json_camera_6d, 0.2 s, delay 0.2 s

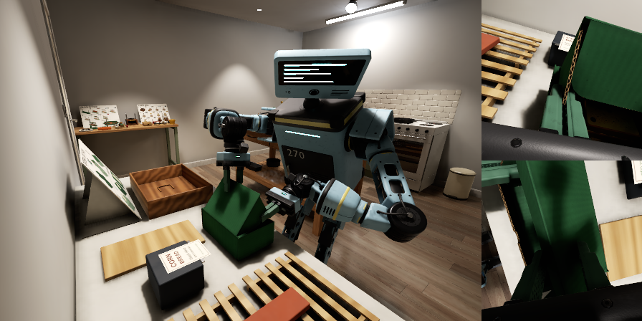R -26 94 774, -2 100 -1, -80 -2 -60, 38. L 66 176 707, -76 41 -51, -63 -26 73, 3. Base. Camera 488, 1 -95 -30
{"right": {"position": [-0.026, 0.094, 0.774], "rotation": [0.598, 0.002, -0.801, -0.801, -0.020, -0.598], "gripper": 0.038}, "left": {"position": [0.066, 0.176, 0.707], "rotation": [-0.175, -0.873, -0.455, -0.629, -0.256, 0.734], "gripper": 0.003}, "base": [0.000, 0.000, 0.000]}

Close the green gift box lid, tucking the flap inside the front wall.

{"right": {"position": [-0.025, 0.096, 0.775], "rotation": [0.599, 0.001, -0.801, -0.800, -0.018, -0.599], "gripper": 0.037}, "left": {"position": [0.066, 0.175, 0.708], "rotation": [-0.166, -0.877, -0.452, -0.622, -0.262, 0.738], "gripper": 0.025}, "base": [0.000, 0.000, 0.000]}
